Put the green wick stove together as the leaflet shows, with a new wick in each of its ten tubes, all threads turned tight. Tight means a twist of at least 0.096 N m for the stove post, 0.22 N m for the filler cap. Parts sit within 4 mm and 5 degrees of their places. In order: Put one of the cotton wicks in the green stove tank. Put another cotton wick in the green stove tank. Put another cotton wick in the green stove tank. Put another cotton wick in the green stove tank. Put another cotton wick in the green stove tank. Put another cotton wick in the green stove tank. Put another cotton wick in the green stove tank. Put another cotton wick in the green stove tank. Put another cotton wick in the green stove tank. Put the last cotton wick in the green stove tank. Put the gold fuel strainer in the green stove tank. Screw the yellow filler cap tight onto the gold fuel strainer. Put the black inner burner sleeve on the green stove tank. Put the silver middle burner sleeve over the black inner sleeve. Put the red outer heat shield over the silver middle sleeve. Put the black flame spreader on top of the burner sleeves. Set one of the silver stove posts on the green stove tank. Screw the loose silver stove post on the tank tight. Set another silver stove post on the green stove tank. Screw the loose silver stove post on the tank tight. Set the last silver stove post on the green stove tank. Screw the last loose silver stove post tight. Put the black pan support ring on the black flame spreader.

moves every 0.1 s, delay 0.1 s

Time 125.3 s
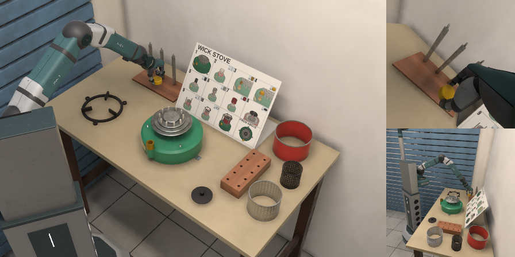C545 R464828660501600501563498577021t515522624i515572625m506544566e407715585

R489484443499505501500
R490486442499506501500m500501498
R491487442499506500500
R493487442499507500500
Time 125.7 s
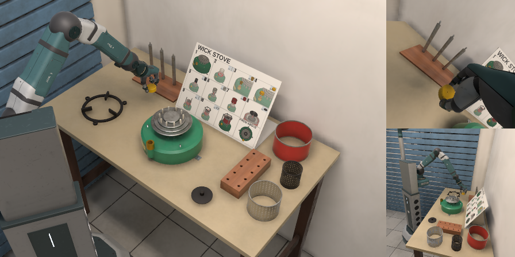C545 R460822640501600501569499573021t515522624i515572625m506544564e402702572

R495486442499508501500
R497485441499509501500
R500485441499509500500
R502484441499510500500
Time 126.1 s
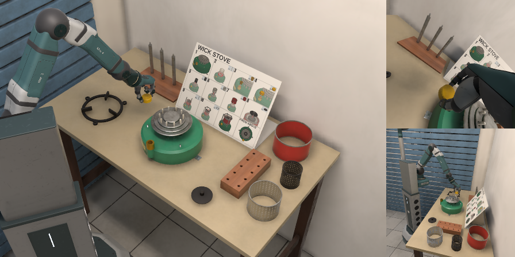C545 R457816616501600501577499564021t515521624i515572625m506545564e396692559

R505484441499511501500
R508483441499512501500
R511485441499513501500
R512488441499514500500
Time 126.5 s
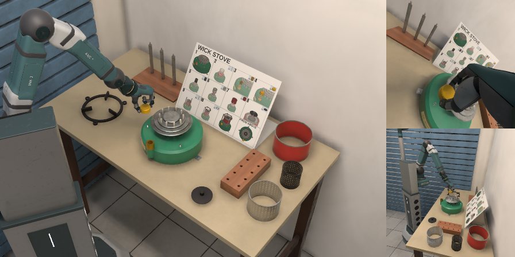C545 R459809593501600501586499551021t515522624i515572625m506545563e389686547

R513497443499514500500
R512509448499513500500
R510526461499510500500
R507537474499507500500
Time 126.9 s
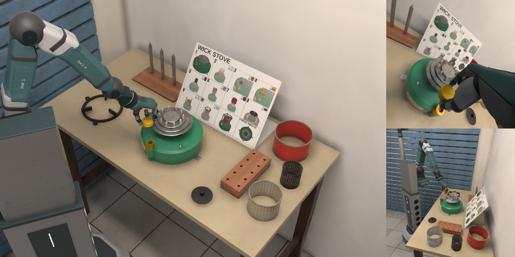C545 R463810573500600501594499534021t515522624i515572625m506545563e391686542

R504535485
R502525493
R500513497
hold
